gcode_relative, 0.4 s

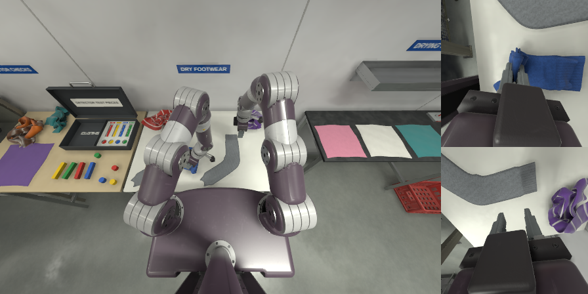R 504 -113 999, 0 0 -100, 100 -4 0, 42. L 334 183 915, -16 50 -85, 93 -22 -30, 13. Base. Head 0 60. Camera 10 0 1691, 50 0 -87, 0 -100 0

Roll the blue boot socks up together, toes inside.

T2 G91 G1 X14.2 Y-6.3 Z-3.4 A2.8 B10.6 C6.0 S6.8
